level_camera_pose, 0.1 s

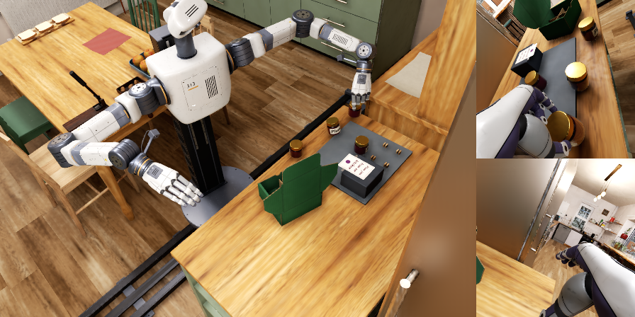R -257 935 712, 54 83 -15, 62 -51 -60, 96, tips 15 -12 123, 21 106 124, 4 106 125, -13 107 122, -28 104 102. L 371 1197 1335, 0 100 0, 29 0 96, 33, tips 15 -14 124, 15 -79 125, 6 -44 70, -10 -40 62, -21 -40 55. Base. Camera 1288, -9 74 66, 99 12 0
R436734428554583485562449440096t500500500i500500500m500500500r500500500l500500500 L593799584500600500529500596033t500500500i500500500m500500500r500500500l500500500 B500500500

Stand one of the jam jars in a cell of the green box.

L589792574500600500529500596018t500484498i501515498m500500497r500500497l500500499
